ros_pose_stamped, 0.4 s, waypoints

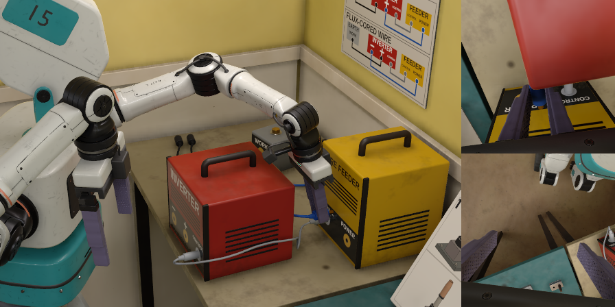R 285 -249 329, 5 10 -99, -2 100 10, 128. L 612 214 113, 20 13 -97, -52 85 1, 21. Base. Camera 678 -1289 1066, -16 87 -47, 98 18 0
right_pose: {position: {x: 0.2850, y: -0.2485, z: 0.3291}, orientation: {x: -0.008, y: 0.998, z: 0.049, w: 0.023}}
right_gripper: {position: 0.1280}
left_pose: {position: {x: 0.6123, y: 0.2139, z: 0.1131}, orientation: {x: -0.267, y: 0.956, z: 0.036, w: 0.115}}
left_gripper: {position: 0.0215}
base: {forward: 0.0000, left: 0.0000, turn_left: 0.000}

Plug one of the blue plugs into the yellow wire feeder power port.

right_pose: {position: {x: 0.2851, y: -0.2486, z: 0.3288}, orientation: {x: -0.007, y: 0.998, z: 0.050, w: 0.023}}
left_pose: {position: {x: 0.6377, y: 0.1851, z: 0.0566}, orientation: {x: -0.267, y: 0.956, z: 0.034, w: 0.119}}
left_gripper: {position: 0.0004}
